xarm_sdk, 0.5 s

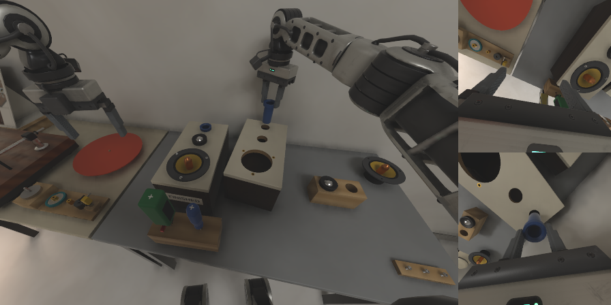R 613 -196 1000, 0 0 -100, 80 61 0, 44. L 460 300 1014, 0 0 -100, 0 -100 0, 110. Base. Head -5 45. Camera 121 -7 1253, 70 -6 -71, -9 -100 0
right.set_servo_cartesian([613.1, -196.2, 1000.0, -180.0, 0.1, 127.2])
right.set_gripper_position(341)
left.set_servo_cartesian([460.2, 300.0, 1014.3, 180.0, 0.0, 0.0])
left.set_gripper_position(850)
base.move(0.0, 0.0, 0.0)
head.move(-5.0, 45.1)

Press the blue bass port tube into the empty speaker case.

right.set_servo_cartesian([612.9, -196.8, 958.6, -180.0, 0.1, 127.2])
right.set_gripper_position(264)
left.set_servo_cartesian([460.3, 299.5, 1014.4, 180.0, 0.0, 0.0])
base.move(-0.1, 0.0, 0.0)
head.move(-5.1, 45.0)
